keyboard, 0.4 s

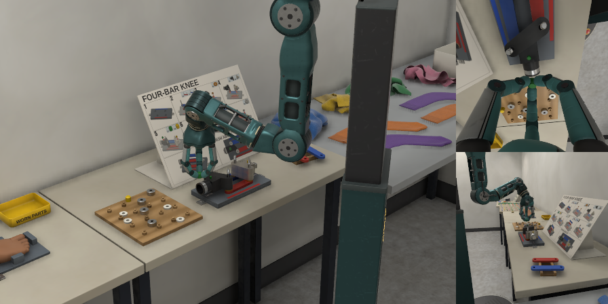R -89 950 1893, -1 100 -1, 7 -1 -100, 9, tips 0 -12 151, 11 6 152, -12 7 152. Base. Camera 1052, 0 42 91, 100 1 0

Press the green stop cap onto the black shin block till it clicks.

> d28 r8 w24 e18 z6 thumb 0 -1 2 index 2 1 2 middle -1 1 2
